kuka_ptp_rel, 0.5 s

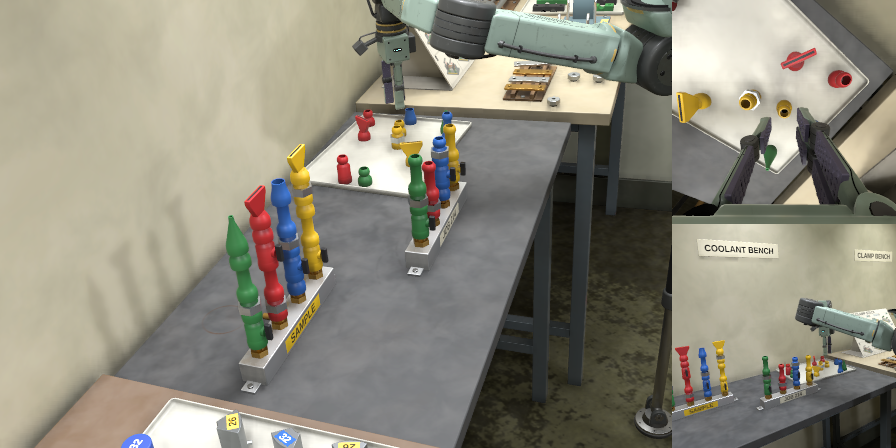R joints -22 108 92 93 72 87 -89, 709 -234 77, 0 0 -100, 32 -95 0, 32. Torso joints 618. Base. Camera 540 1376 717, 18 -84 -50, -98 -14 -12

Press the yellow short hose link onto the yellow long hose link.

PTP_REL {A1 0.31, A2 -3.15, A3 3.60, A4 1.62, A5 3.44, A6 -3.76, A7 -1.09}
